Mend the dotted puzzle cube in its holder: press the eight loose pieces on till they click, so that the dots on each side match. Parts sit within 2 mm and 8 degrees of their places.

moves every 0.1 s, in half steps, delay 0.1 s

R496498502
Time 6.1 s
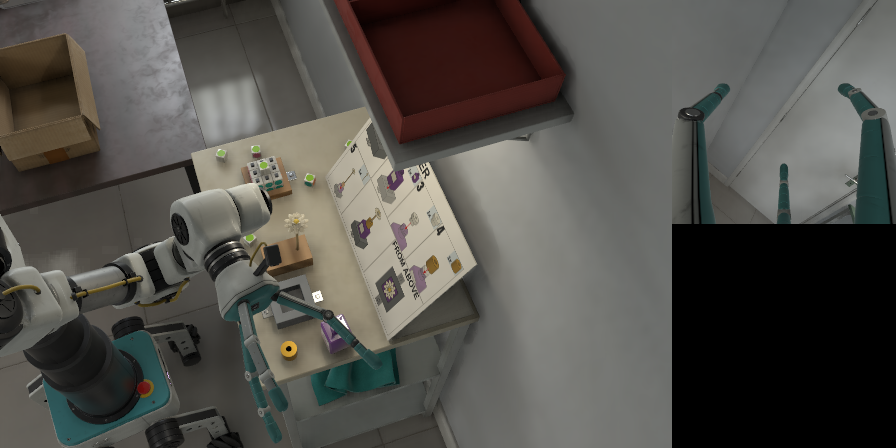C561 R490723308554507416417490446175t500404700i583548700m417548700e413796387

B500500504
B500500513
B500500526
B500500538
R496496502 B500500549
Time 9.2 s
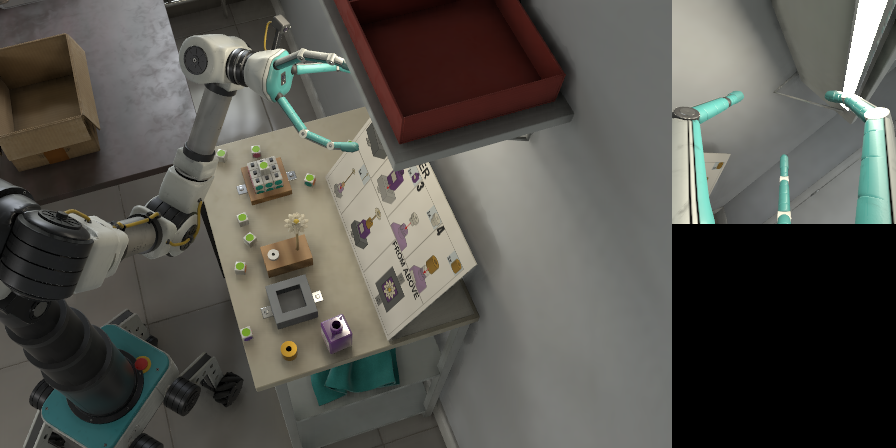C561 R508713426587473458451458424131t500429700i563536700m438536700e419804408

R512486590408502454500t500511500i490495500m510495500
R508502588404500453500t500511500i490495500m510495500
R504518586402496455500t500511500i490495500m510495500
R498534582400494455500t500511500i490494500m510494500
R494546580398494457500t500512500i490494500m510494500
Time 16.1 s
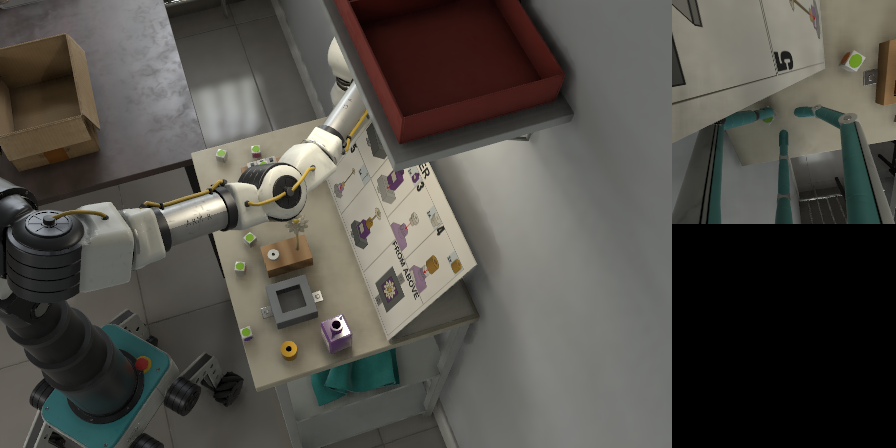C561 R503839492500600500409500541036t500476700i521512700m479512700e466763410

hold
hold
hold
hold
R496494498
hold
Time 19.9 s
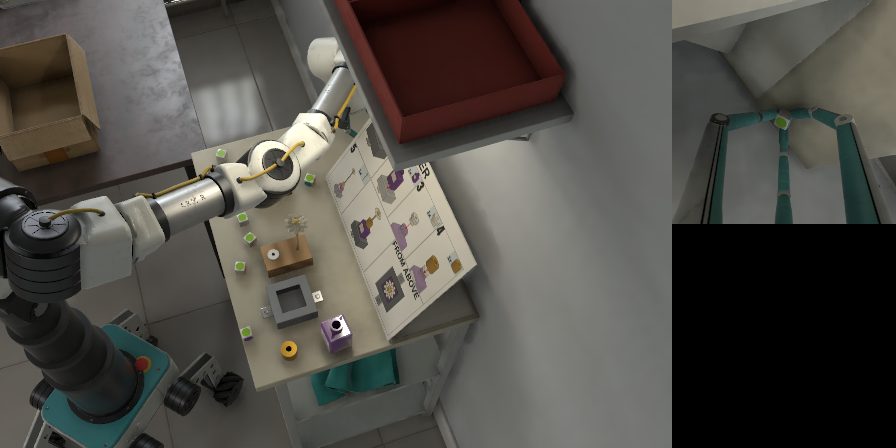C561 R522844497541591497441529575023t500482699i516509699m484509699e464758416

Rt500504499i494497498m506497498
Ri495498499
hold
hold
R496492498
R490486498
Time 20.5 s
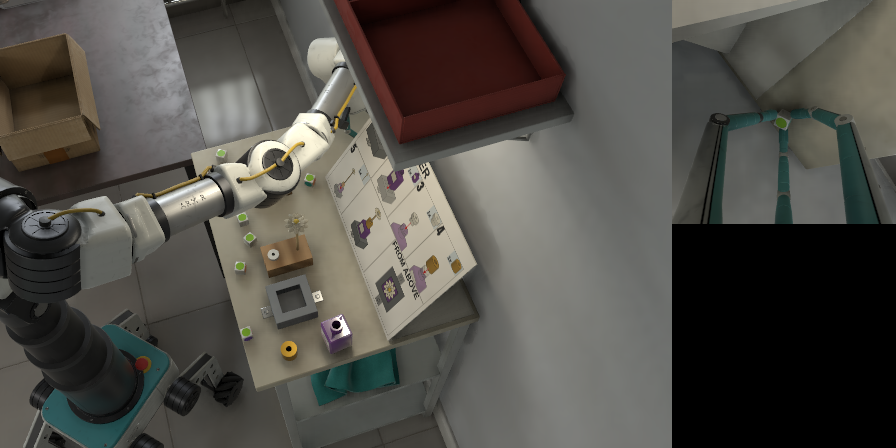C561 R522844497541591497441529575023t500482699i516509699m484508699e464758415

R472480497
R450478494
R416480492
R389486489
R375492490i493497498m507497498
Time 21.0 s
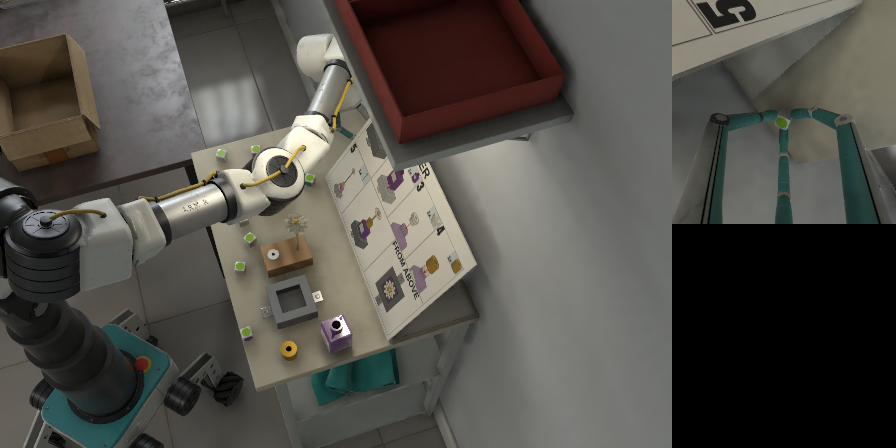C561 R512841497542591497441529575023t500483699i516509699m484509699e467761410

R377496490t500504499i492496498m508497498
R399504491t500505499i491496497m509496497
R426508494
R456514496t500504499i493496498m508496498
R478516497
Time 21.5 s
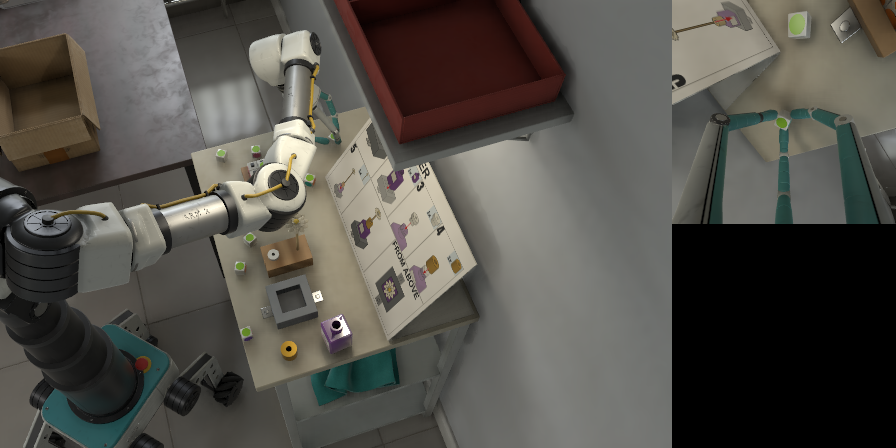C561 R491842495542591497441529575023t500483699i516509699m484509699e466766408

R492514498
Rt500503499i494497498m506497498
R498504500
Ri493498498
Ri494498498
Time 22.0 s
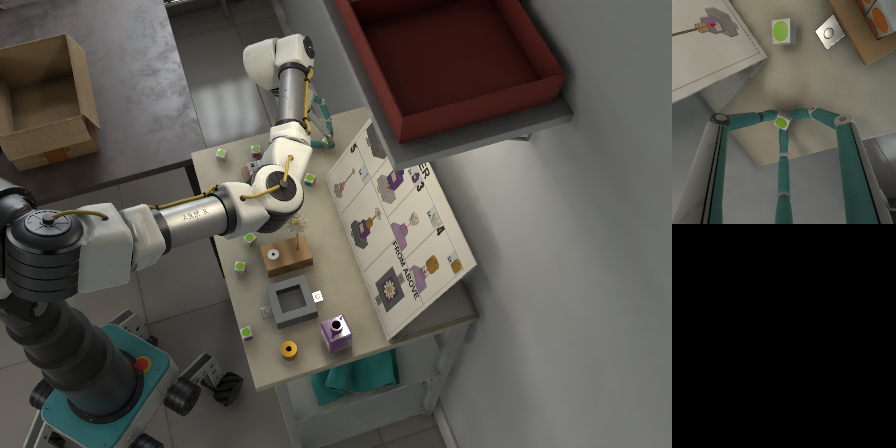C561 R489844495541591497441529575023t500482699i516509699m484508699e465766408

Rt500505499i493498498m508498498
Rm509497497
Rt500504499i494498499m507498498
R496498498t500501500i498499500m502499500
R496496498t500499500i501500500m499500500
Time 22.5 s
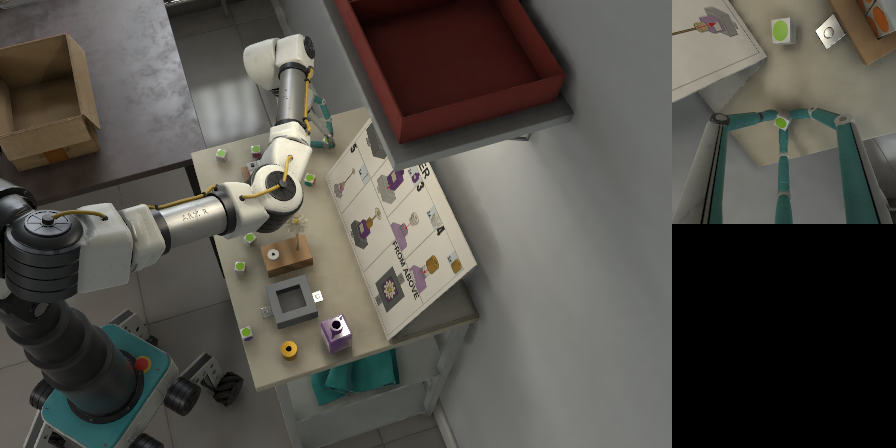C561 R489845495541591497441529575023t500482699i516509699m484508699e465766408

Rt500498500i501501500m499501500
R498494498t500498500i502501500m498501500
R498486498t500498500i502502500m498502500
R498474500500500502500t500497500i503502500m497502500
R500458498502496508500t500497500
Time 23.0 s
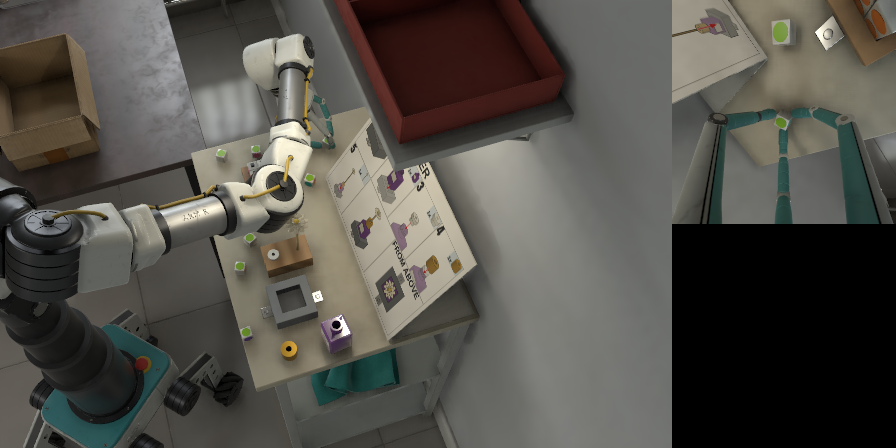C561 R489844495541591497441529575030t500479699i518510699m481510700e466766408

R502444498507494516500i502501500m498502500
R506442496509490524500i501501500
R506450496509488528500t500499500
R506464498505484530500
R506478500501484530500
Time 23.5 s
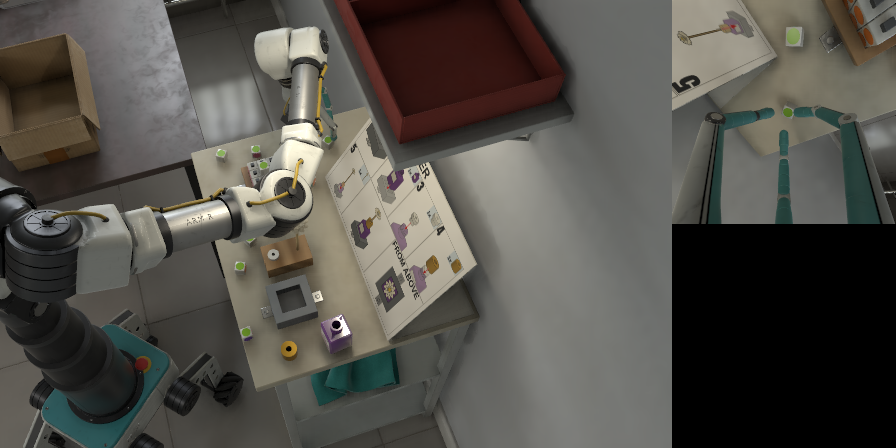C561 R489834495528596504433516572036t500476699i521512699m479512700e471763402

R506488500497486530500
R506500502493488530500
R504510502491490528500
R502520502491492522500
R500526500495494514500
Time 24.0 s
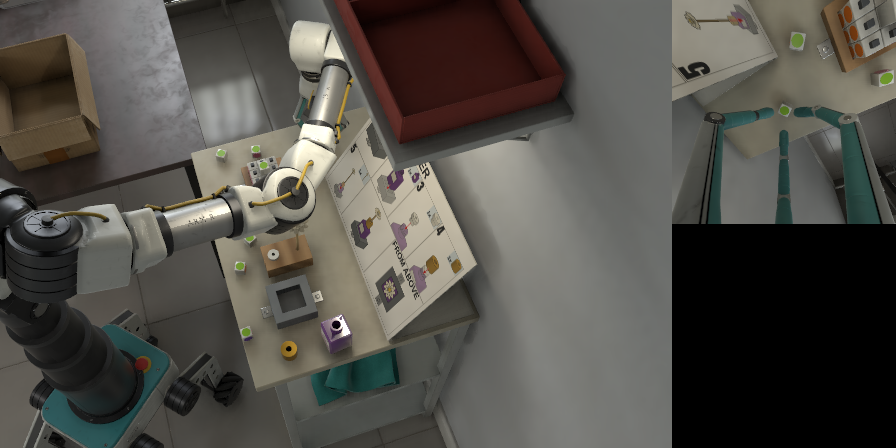C561 R490834495505600502424503565036t500476699i521512699m479512700e470760406

R498528498
R498524496
R498516498
hold
hold
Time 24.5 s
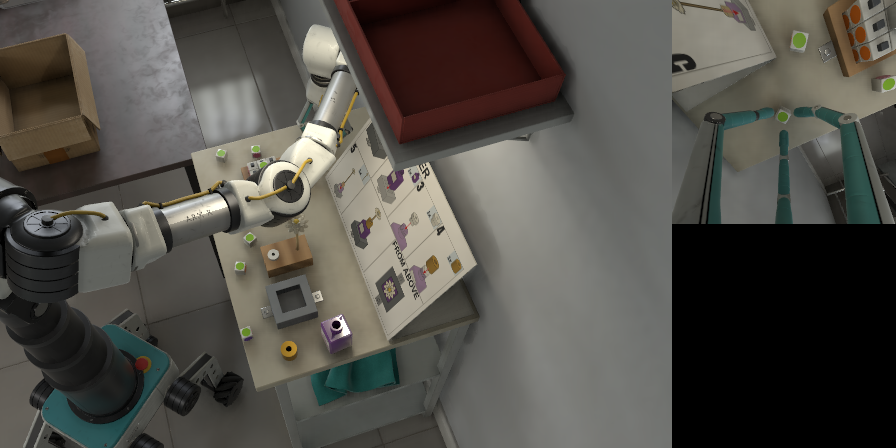C561 R490839495500600500423500563036t500476699i521512699m479512700e468762408

R496498498
hold
hold
R498504498500498500500
R500510498500494500500
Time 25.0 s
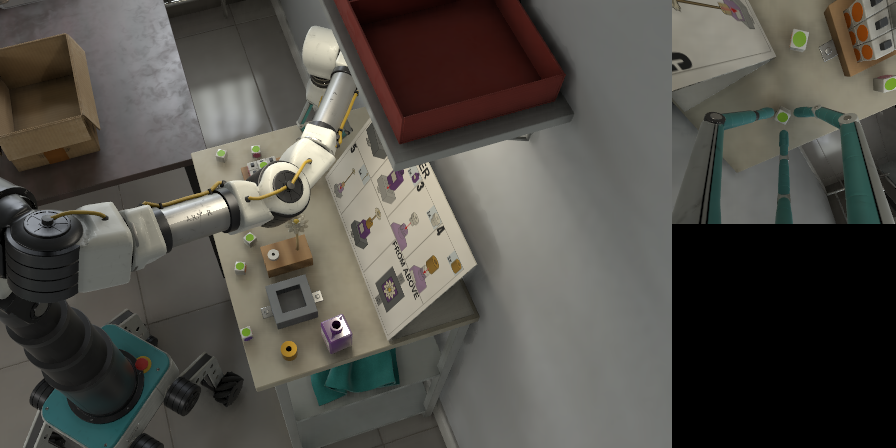C561 R490840495500600500423500563036t500476699i521512699m479512700e468762407

R498512498500494500500
R498508500500494500500t500502500i498499500m503499500
Rt500504500i496498500m505497500
Rt500504500
R498496498t500504500i496498500m505497500
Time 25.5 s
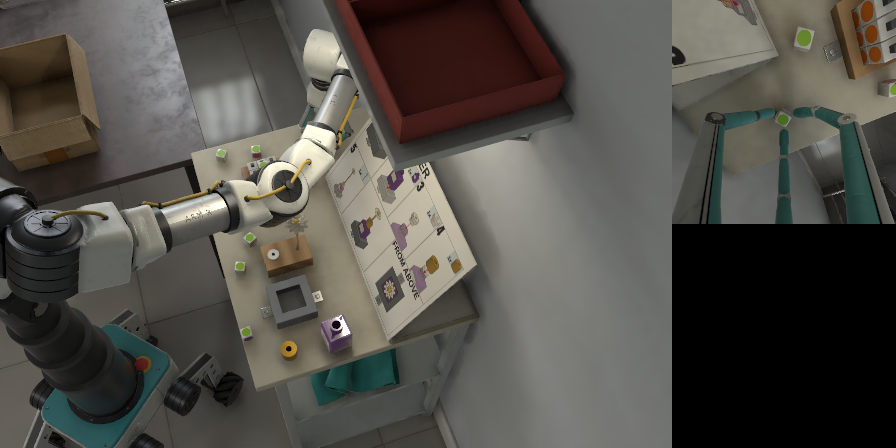C561 R490842495500600500420500560029t500479699i518511699m482510700e468762408

Rt500504500i496498500m505497500
Rt500504500i496498500m505497500
Rt500504500i501500500m501500499
Rt500501499i497498499m504498498
Rt500505498i491495497m509495496
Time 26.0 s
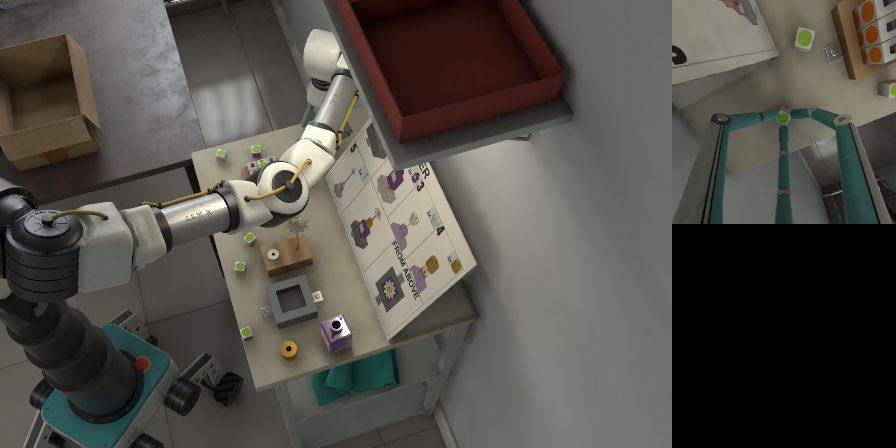C561 R490842495500600500420500560022t500483700i516509700m485508700e468762408

Rt500505498i489494496m510494497
Ri490495497m509496498
Ri494498498m507497498
R498498498t500502499i493497498m508497497
R498492498t500503499i492496497m509496497
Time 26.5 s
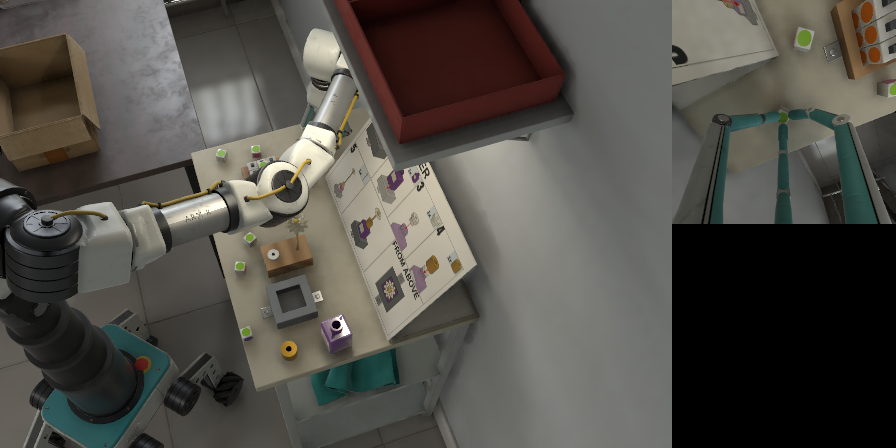C561 R490842495500600500420500560014t500487698i513506698m488505699e468762408

R496484496502496498500
R490468492506484496500
R481452485510470492500
R471442473513452487500
R462438464517436481500
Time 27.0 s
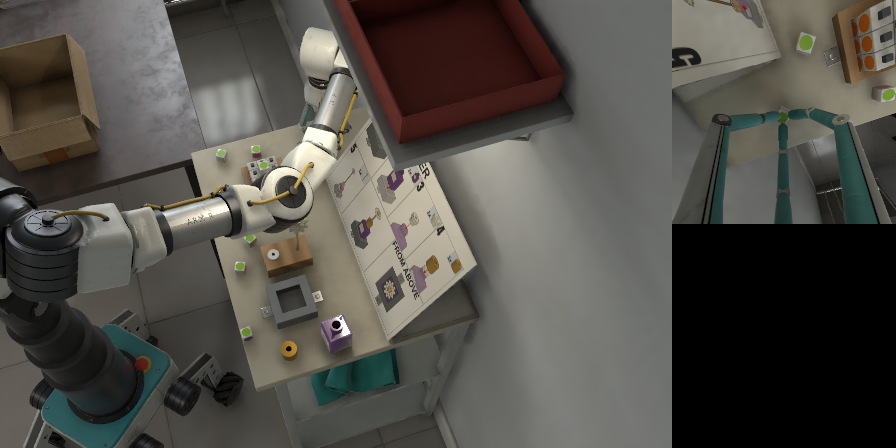C561 R488836494503600504414501551014t500487698i513506698m488505699e472762400

R454436456519424475500
R448438452517416471500
R444442451513414469500
R444450453509416470500
R446458455503416470500
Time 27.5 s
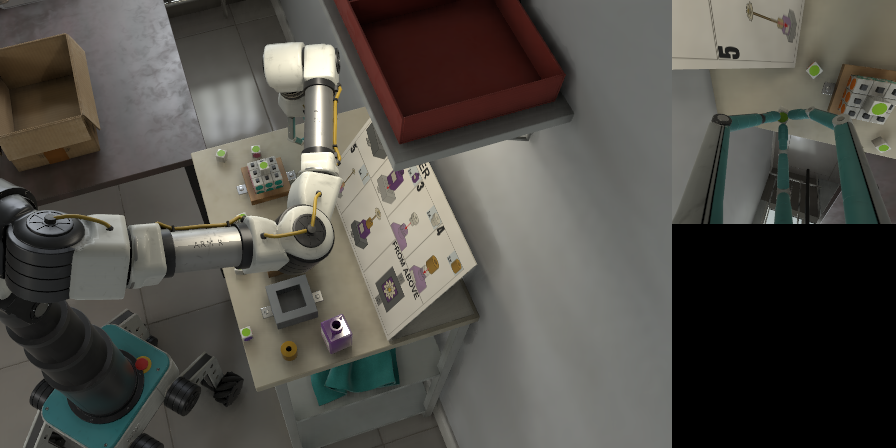C561 R480823486516596523402517495014t500487698i513506698m488505699e481759380

R448468454497418472500
R448478456491418474500
R450486456485418477500
R450492456479418481500
R450494458475418483500
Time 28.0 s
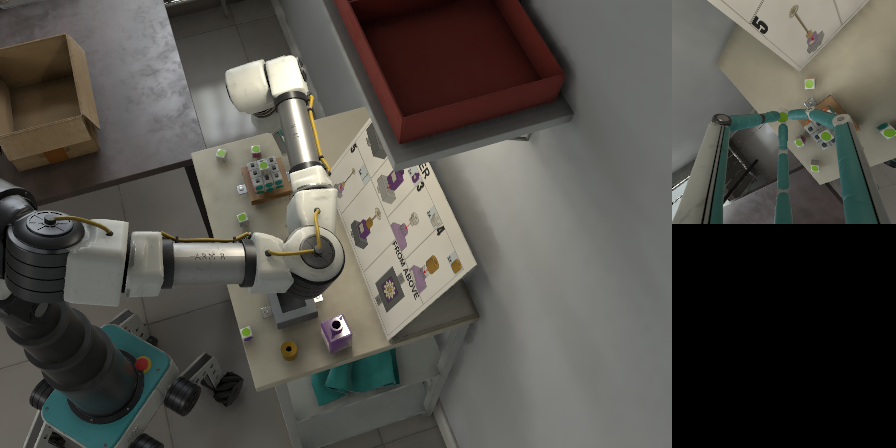C561 R469818477519594530429534439014t500487698i513506698m488505699e484754371

R452496460471418487500
R452496462468416494500
R452498462466414498500
R454500464466414502500
R458502468468420506500
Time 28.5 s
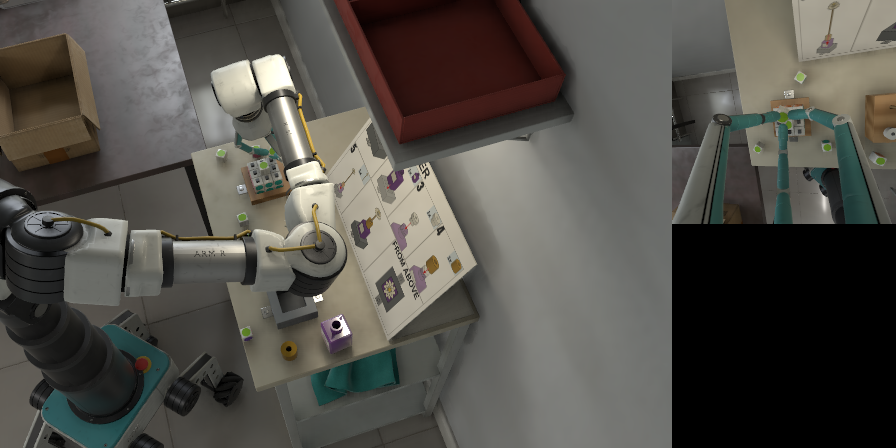C561 R458818467510598517483519403014t500487698i513506698m488505699e485752374

R465504472470426507500
R471508479476440507500
R479512485482456507500
R485510489490474504500
R492508494
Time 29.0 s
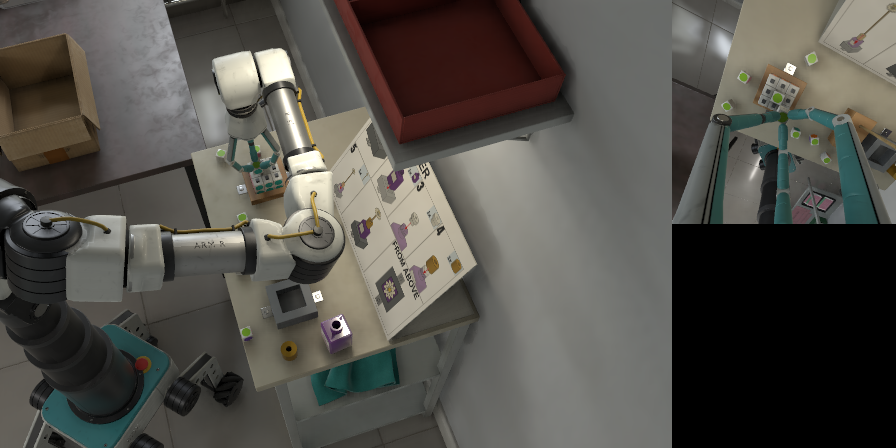C561 R452820461501600501529501404014t500487698i513506698m488505699e484752378

R496506496
hold
hold
hold
hold
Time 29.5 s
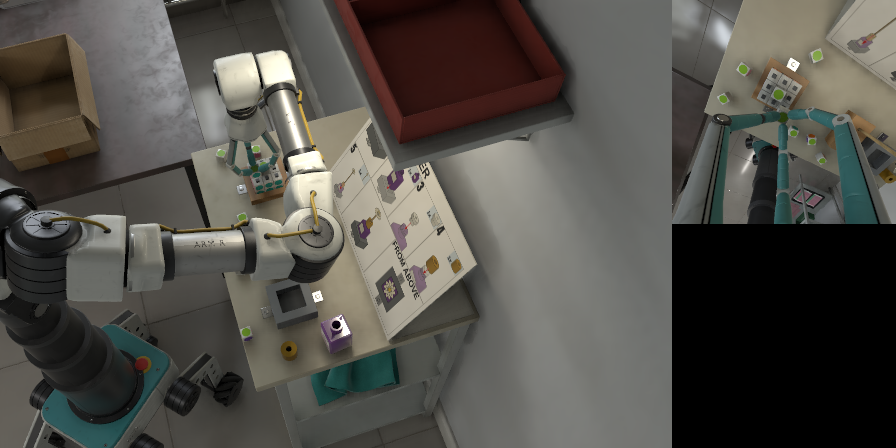C561 R451821461500600500532500405014t500487698i513506698m488505699e484752378

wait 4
R498500500
R498504500
R498508500500502500500
R498510500
R498512500
R498512500
R498512498
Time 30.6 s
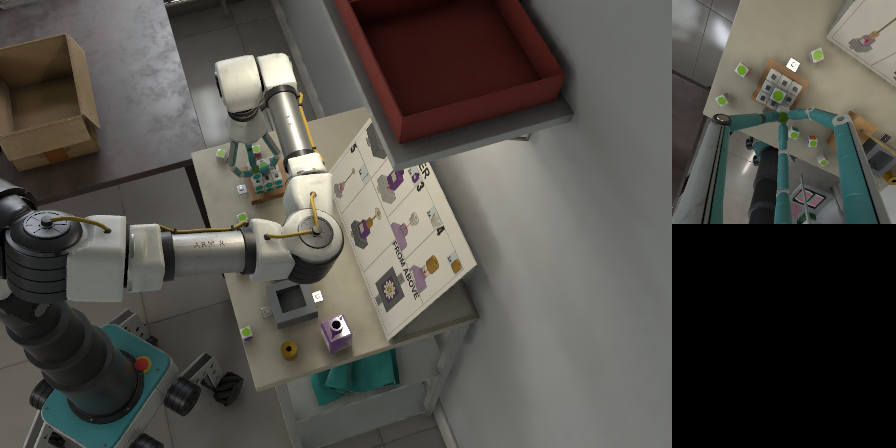C561 R451824461500600500531500405014t500487698i513506698m488505699e483754378

R498510498
R496510498
R496510500
R496512500
R498512500
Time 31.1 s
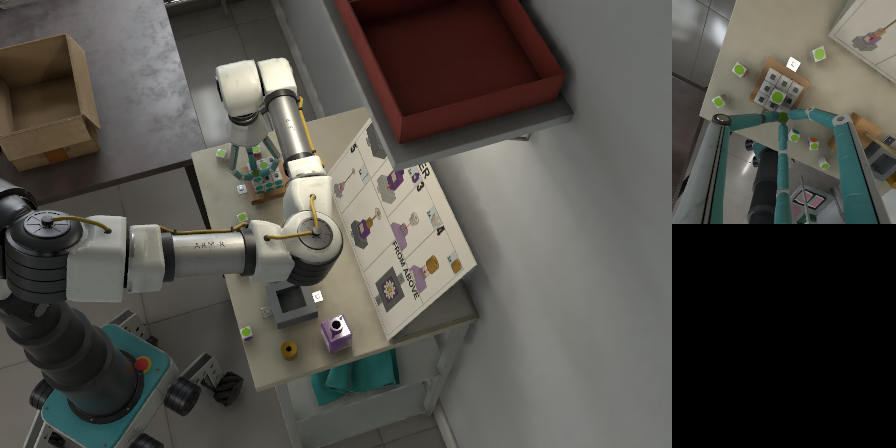C561 R451827461500600500531500405014t500487698i513506698m488505699e483755378

R498512500
R498516498
R498520498
R498524498
R498530498
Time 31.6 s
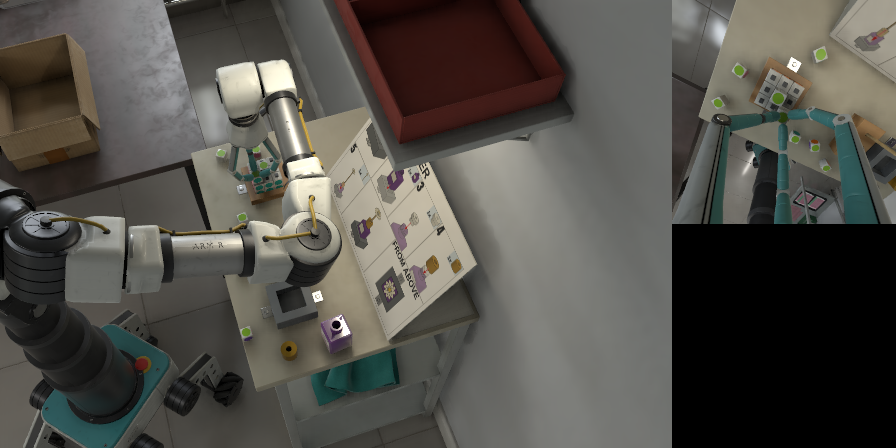C561 R451827461500600501531501405014t500487698i513506697m488505698e483755378

R500500500500500500500
R498498498
hold
R498500498
hold
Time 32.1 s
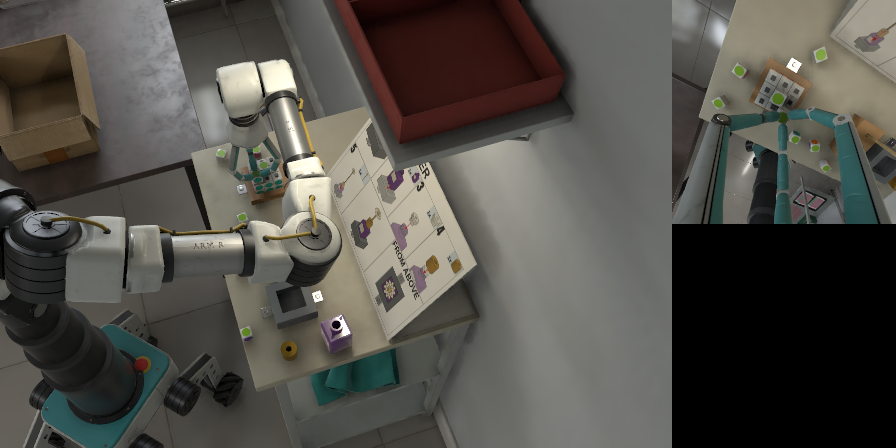C561 R451827461500600501531501405014t500486698i513506698m488505698e483755378

hold
R496490498
R496478496
R496468498
R496466498i492497498
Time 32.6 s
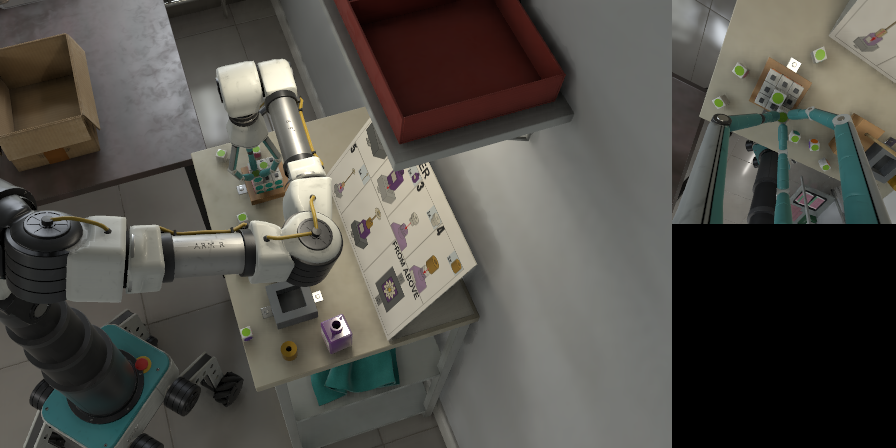C561 R451825461500600501531501405014t500486698i513506698m488505699e484754378

R498476498498500500500
hold
hold
R496498500
hold
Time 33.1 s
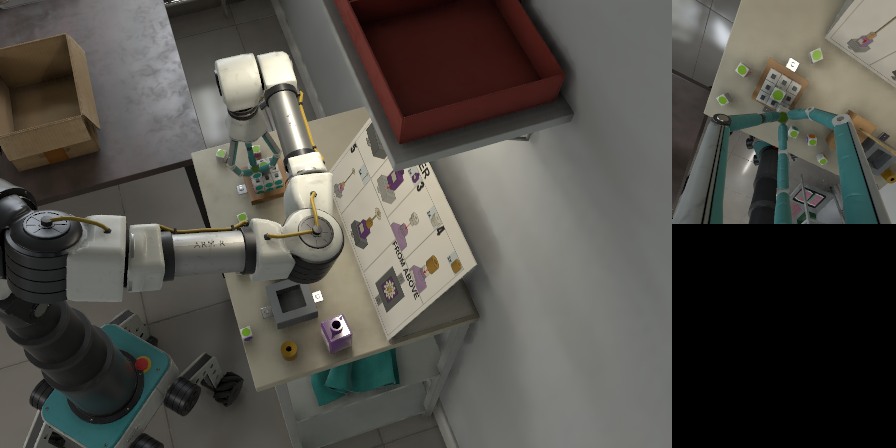C561 R451822461500600500531500405014t500486698i513506698m488505699e484753378

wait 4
R498498500
hold
hold
R498500500
R498504498500502500500
R498508498
R498510498
R498510500
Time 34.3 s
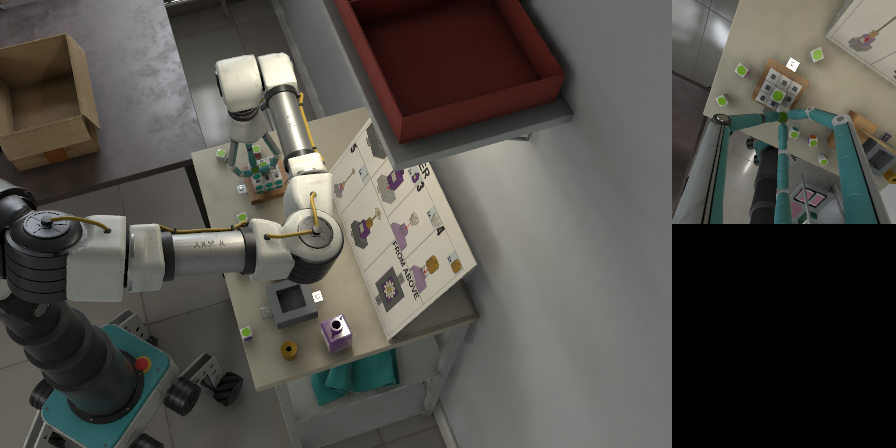C561 R451823461500600500530500405014t500486698i513506698m488505699e483753378

R498512500
R498512500
R498512498
R498510498
R496512498
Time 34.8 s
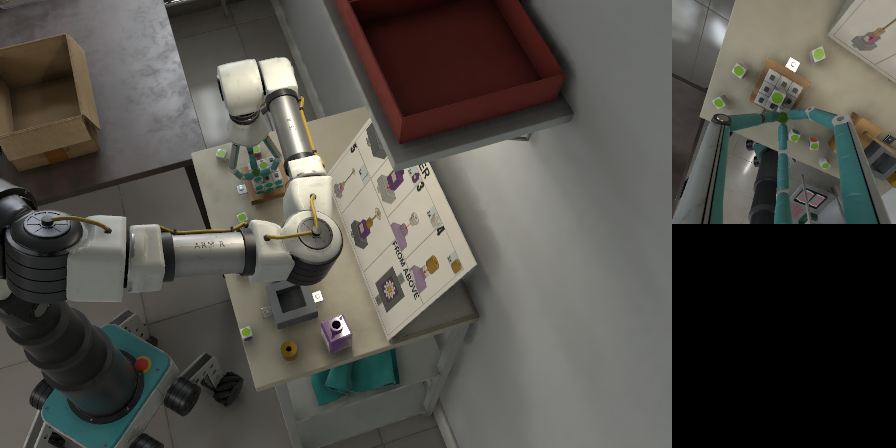C561 R452826461500600500530500405014t500486698i513506698m488505699e483755378

R496512498
R496512500
R498514500
R498512500
R498518500
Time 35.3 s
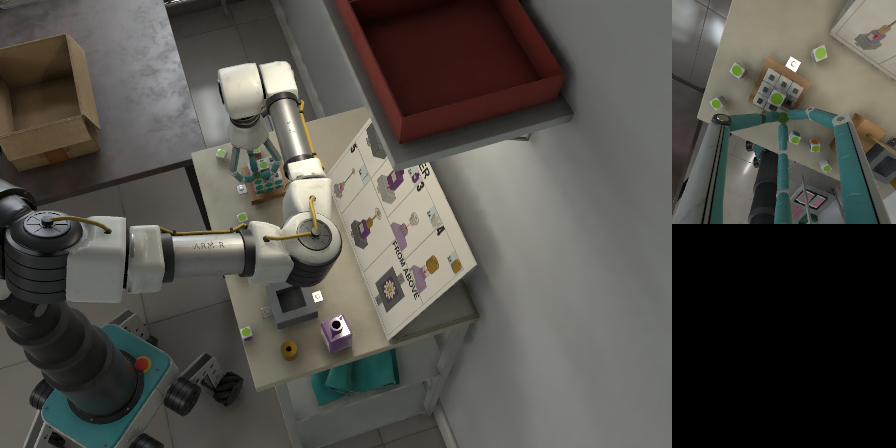C561 R451828461500600500530500405014t500487697i513506698m488505698e483755378

R498522500
R498526500
R498500502500500500500
R498498500
hold
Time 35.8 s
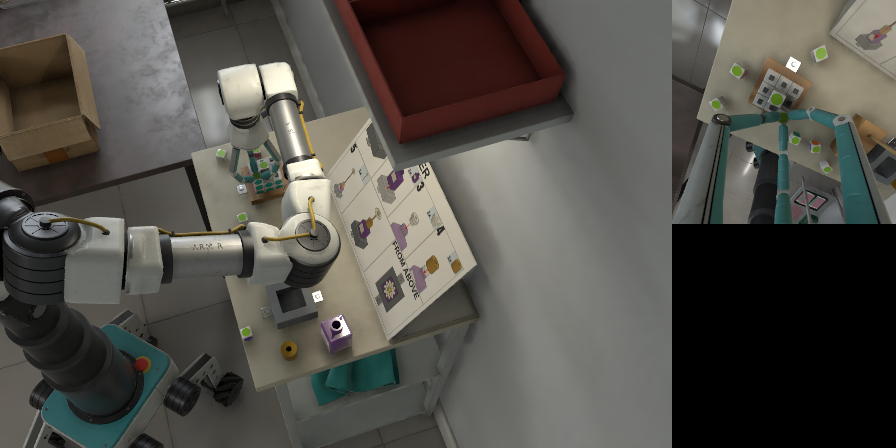C561 R451829461500600500530500405014t500487697i513507698m488506698e483755378

R498500498
hold
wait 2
R496498498t500502500i493497498m508497498
R496494498t500498501i498500500m502500500
R496492496t500494502i503503501m496504501
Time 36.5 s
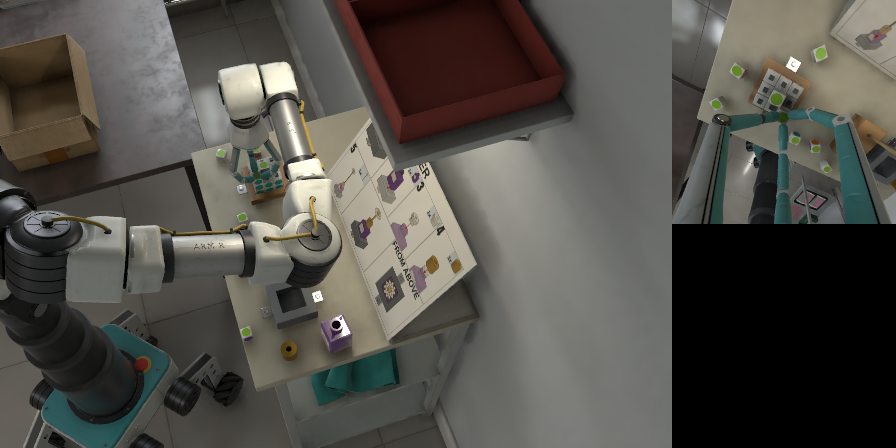C561 R451828461500600500530500405014t500487698i513506698m488505699e483755378

R494490492t500493502i504504501m494505501
R487488477502496498500t500495501
R480490457502494498500
R469500433500488498500t500495500i505503500m495503500
R462512420500486500500m496502500
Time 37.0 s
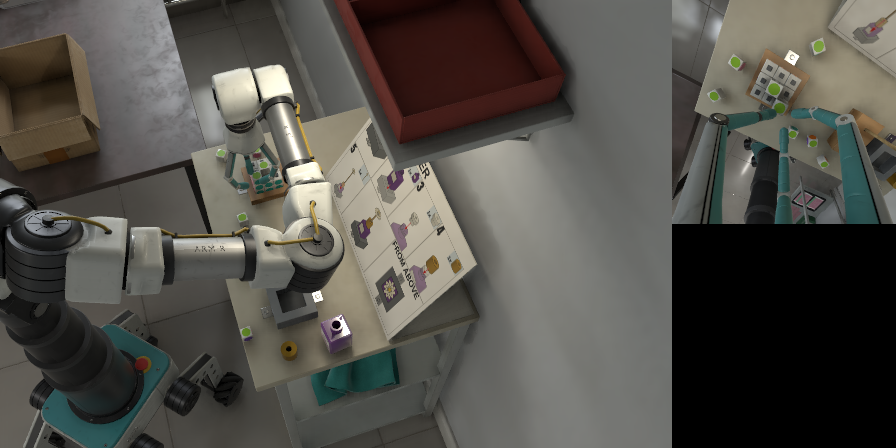C561 R449827454501600501533501406029t500479700i518510699m482511700e484754373

R462528424498486500500
R471542439498490502500
R480546463
R489546483
R494536492
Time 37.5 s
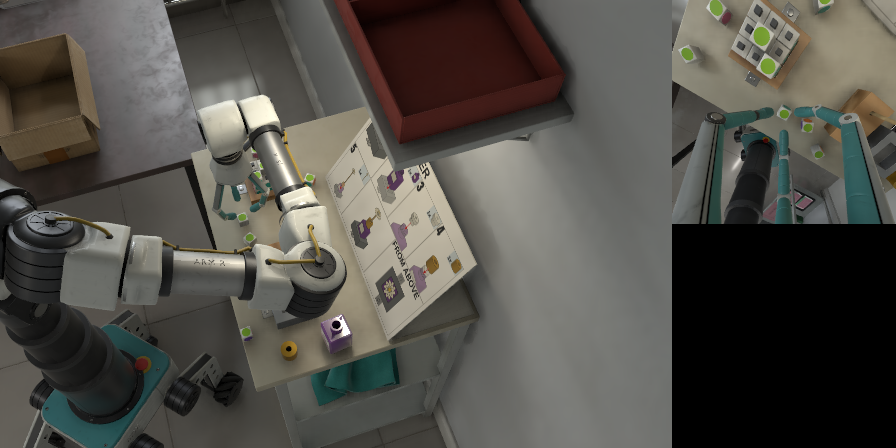C561 R443836443500600500540500408036t500476700i521512699m479512700e484756364

R498524498
R498512500
hold
hold
hold
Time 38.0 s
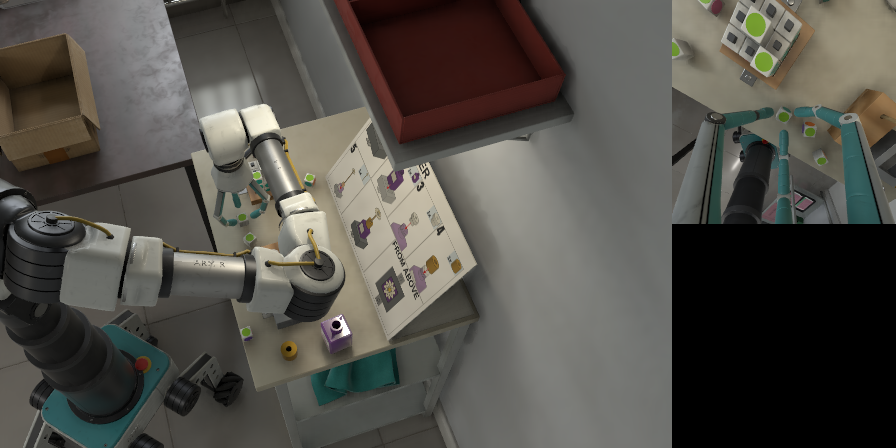C561 R443839443500600500540500408036t500476700i521512699m479512700e484757364

R496504498
R496510498
R496514498
R496510500500498498500t500504500i498499500m503499500
Rt500506500i496498500m504498500
Rt500506500m504497500
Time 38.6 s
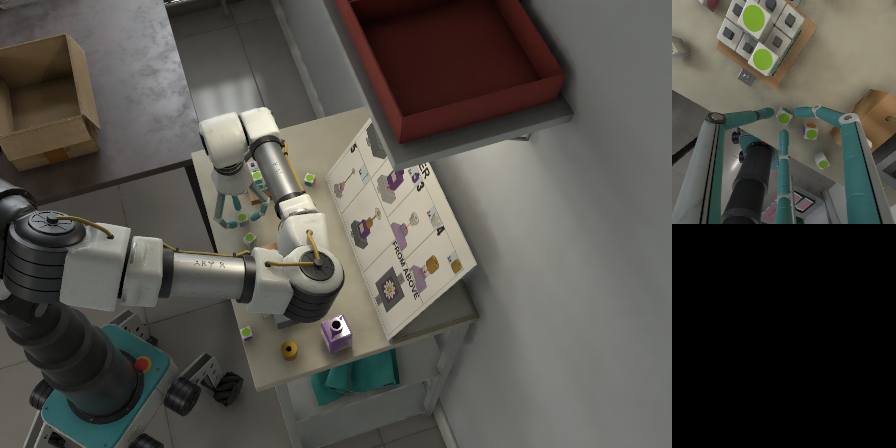C561 R443842442500600500540500409031t500479700i520512699m481511700e484758364

R498498498500500500500t500506500i496498500m504497500
Rt500506500i496498500m504497500
Rt500506500i496498500m504498500
R498496500t500506500i496498500m505498500
Rt500503499i497498499m504498499
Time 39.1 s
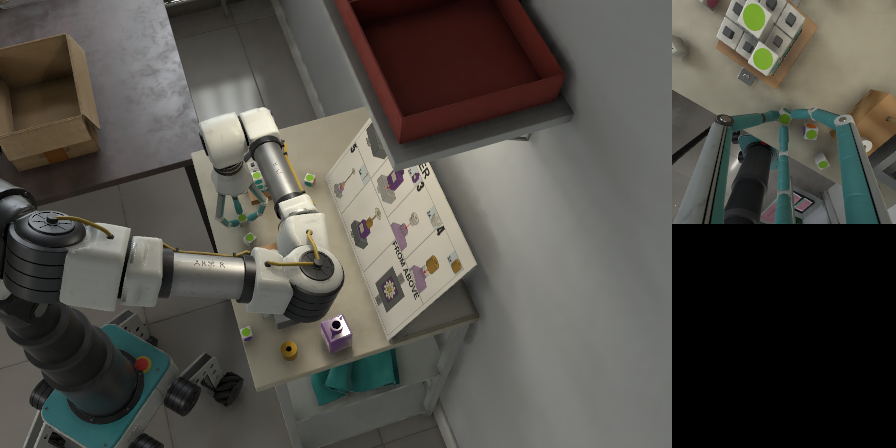C561 R443842442500600500540500409019t500487700i515510700m486508700e484758364

Rt500506497i492495497m509495496
Rt500506497i492494497m509494496
Rt500507498i492495497m509495497
Rt500506499i490495497m510496497
hold
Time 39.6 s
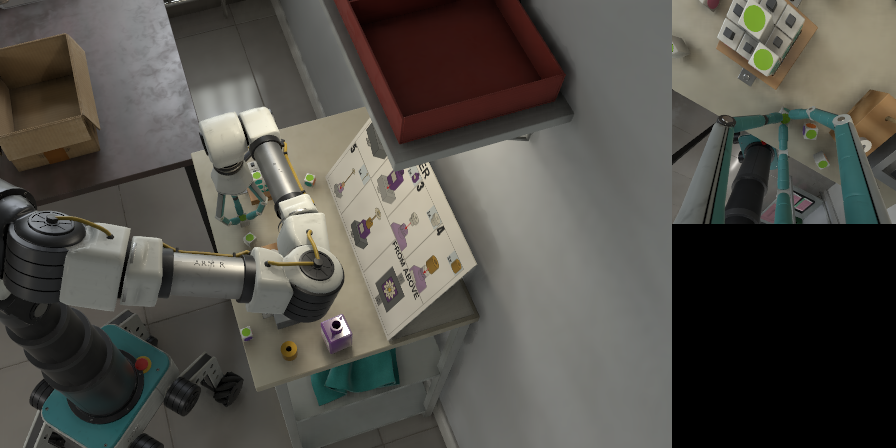C561 R443841442500600500540500409012t500492698i514507699m488506699e484758364

R498490500500502500500t500505498m510495497
R498478500502506500500
R502452506504518498500
R507432512508532496500
R511416521516554493500
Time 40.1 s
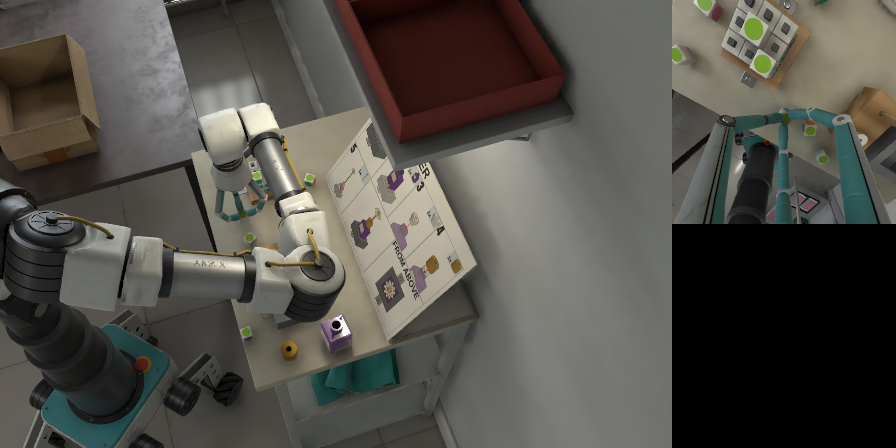C561 R444835444501600502532502405012t500492698i514507699m488506699e484756364

R517412529522572493500
R522416537528586495500
R526426545528592499500
R528440549526596505500
R530454551520596509500
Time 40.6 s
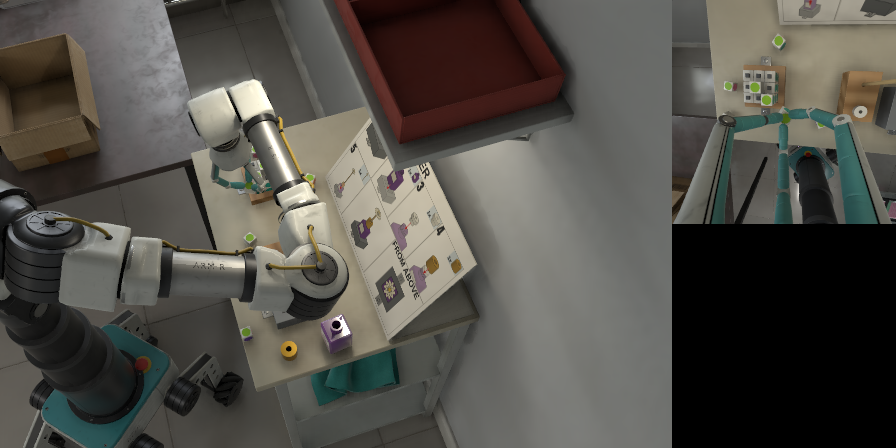C561 R450818453510598517471520406012t500492698i514507699m488506699e486753363

R530470551513596513500e497502526
R528482549501596520500
R524492541489592523500
R518502533481582525500
R511512523479566521500
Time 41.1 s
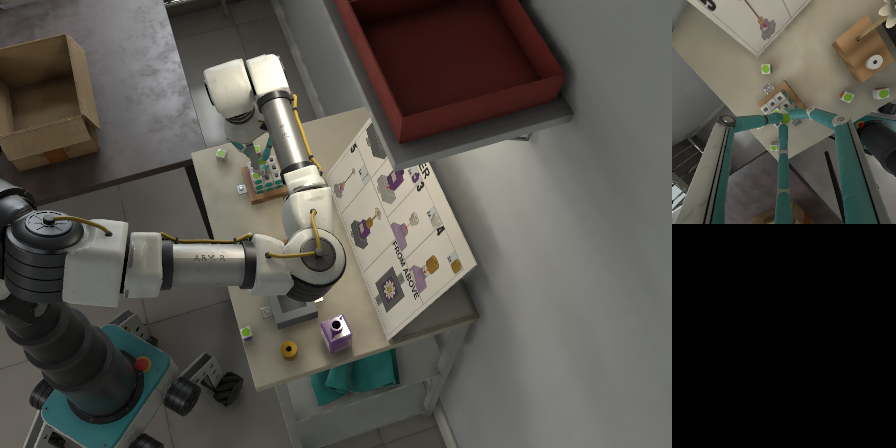C561 R456815462506599510415511448012t500492698i514507699m488506699e484755373

R507520514481548515500
R500528506488528509500
R498528500494514502500
R498524498
R498516498
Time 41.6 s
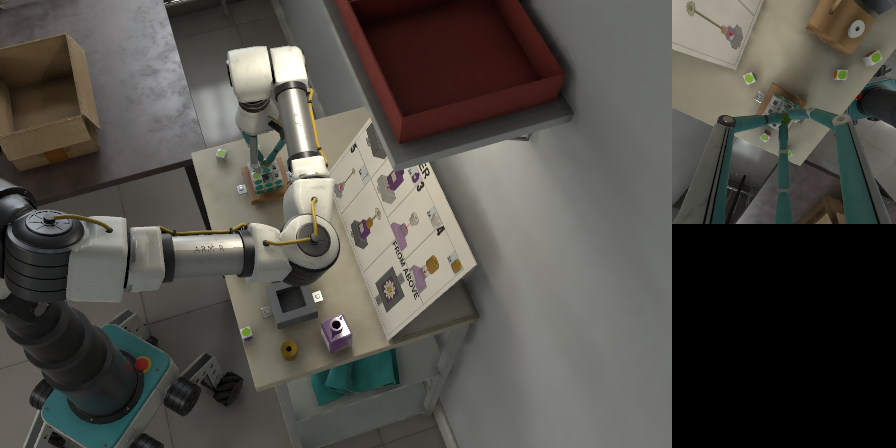C561 R457820463500600500405500469012t500492698i514507699m488506699e482758379

hold
R498500500500500500500
hold
hold
hold
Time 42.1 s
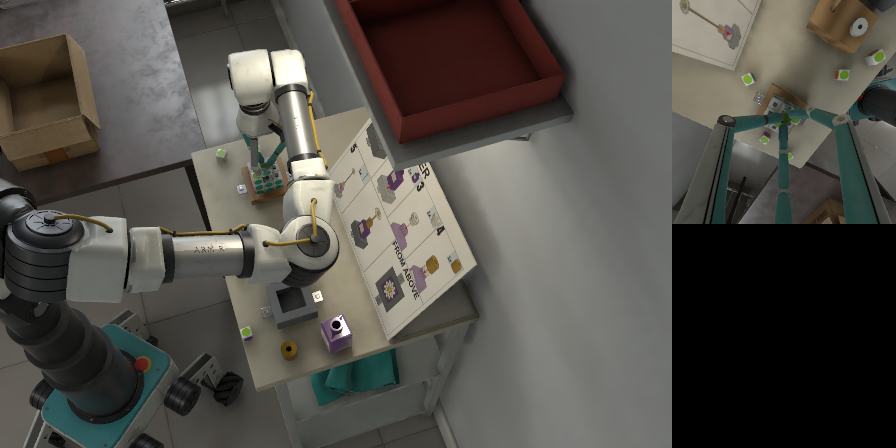C561 R457822464500600500405500469012t500492698i514507699m488506699e481759379

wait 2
R498500500
R498504500
R498508498500498500500
R496510498
R496510498
R496510500
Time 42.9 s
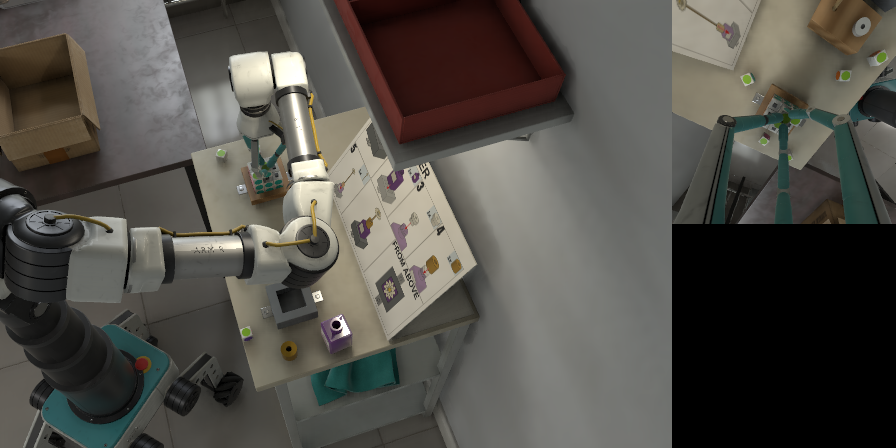C561 R457824463500600500405500468012t500492698i514507699m488506699e481759378

R496508500
R496508500
R496510500
R496510500
R496510500
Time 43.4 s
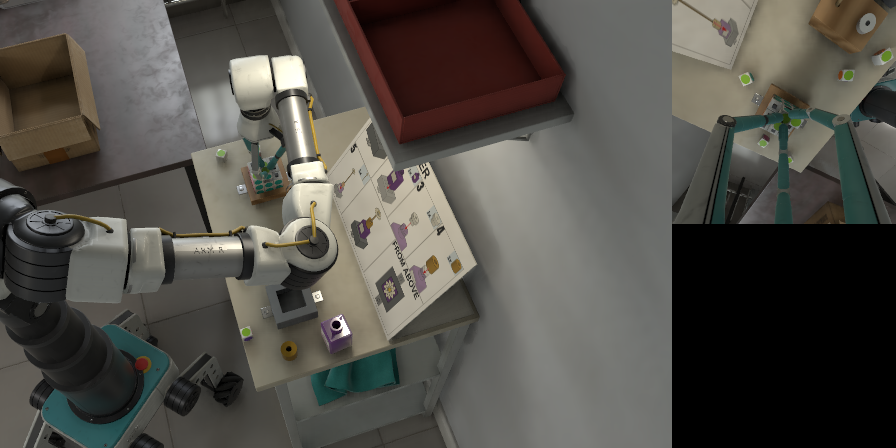C561 R457826464500600500405500468012t500492698i514507699m488506699e481760378

R496510498
R496508498
hold
hold
hold
R498494500t500501500i493497498m506498498
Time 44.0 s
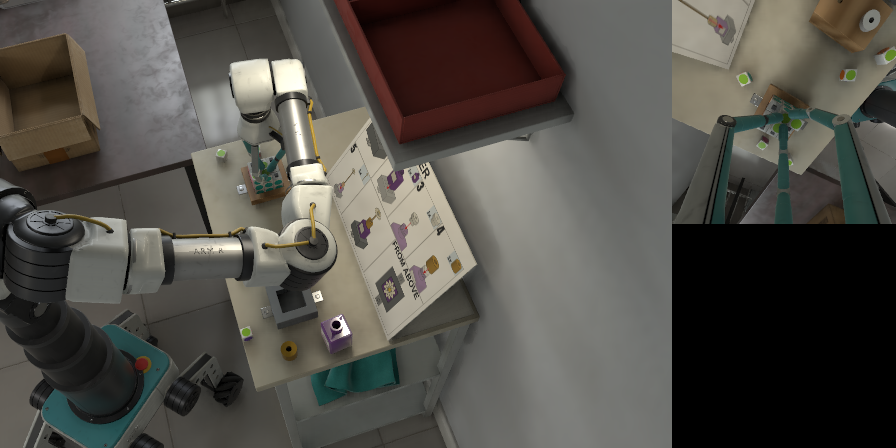C561 R457828464500600500405500468012t500492698i514507699m488506699e481761378

R498490500t500495500i498500499m500501499
R498486498t500490501i502502500m496503500
R496486496i502503501m496504501
Ri503503501m496504501
R498496498t500502501i498500501m502500501
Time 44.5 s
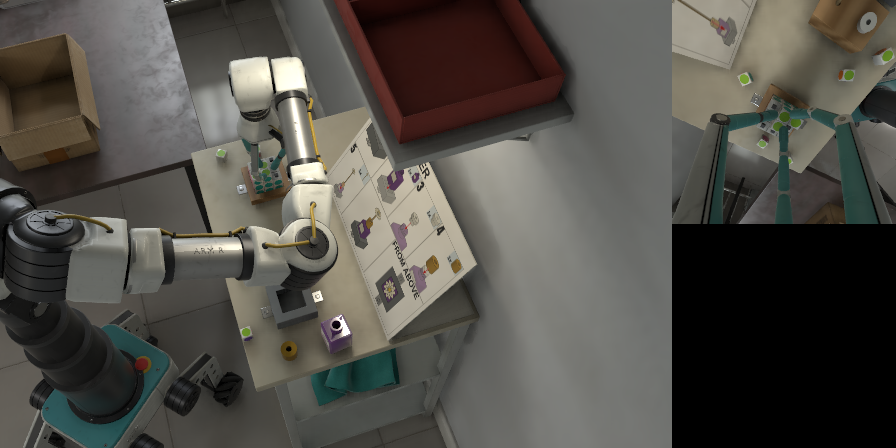C561 R457826463500600500405500468023t500482699i516509700m484509700e481760378

R498500498t500504500i495498500m504498500
Rt500505500i495497500
R498502498t500505500i495497500m505497500
Rt500505500i495497500m505497500
R498502500t500505500i495497500
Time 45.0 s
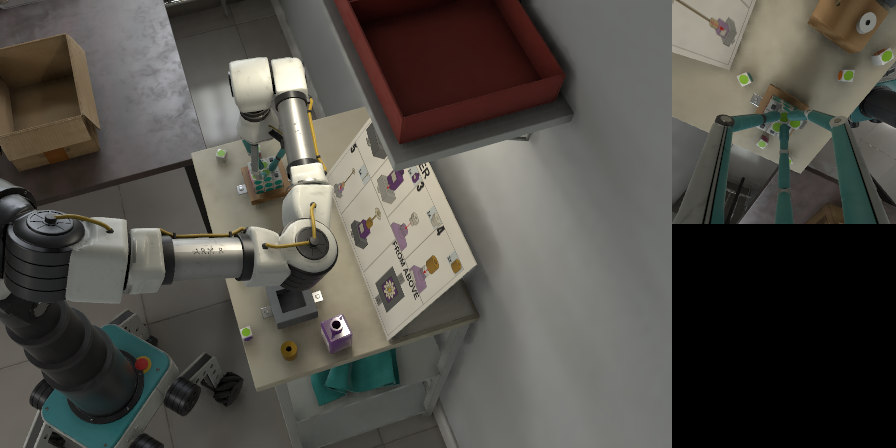C561 R457827463500600500405500468009t500489699i509505700m491506700e481760378

R496502500t500505500i495497500m505497500
R496506500t500505500i495497500m505497500
R496508498t500505500m505497500
R498510498t500503499i495497498m505497498
R498516498t500505498i492496497m507496497
